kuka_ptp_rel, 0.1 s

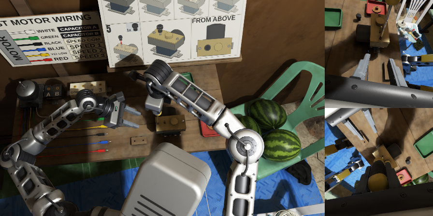R joints 113 1 -93 65 -67 97 -19, 456 50 1009, -1 2 -100, 100 -9 -1, 29. L joints 55 56 -51 108 -75 68 -42, 441 131 888, 10 -73 -68, -99 -13 0, 40. Torso joints 302. Base. Camera 77 -43 1860, 40 8 -91, 20 -98 0

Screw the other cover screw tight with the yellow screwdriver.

R: PTP_REL {A1 0.78, A2 0.29, A3 -1.05, A4 0.74, A5 1.01, A6 -0.87, A7 12.68}
R: GRIP(18.8)
